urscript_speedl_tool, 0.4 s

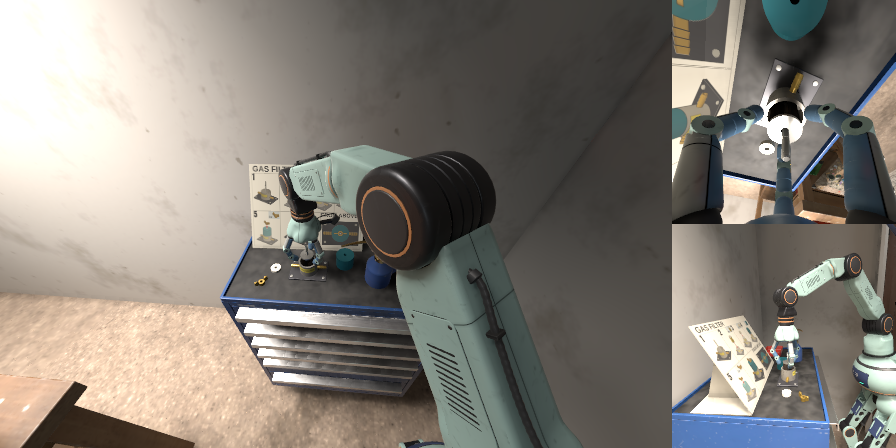R -87 513 459, 0 100 0, -21 0 -98, 53, tips 0 -35 147, 30 17 147, -30 17 147. Base. Camera 589, 0 65 76, 100 0 0

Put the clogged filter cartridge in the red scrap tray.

speedl(in_tool([0.001, 0.000, 0.010, 0.00, 0.00, 0.00]), a=5)
rq_move(187)
set_thumb([0.000, 0.023, 0.000])
set_index([-0.017, -0.011, 0.000])
set_middle([0.017, -0.010, 0.000])
set_base([0.000, 0.000, 0.000])
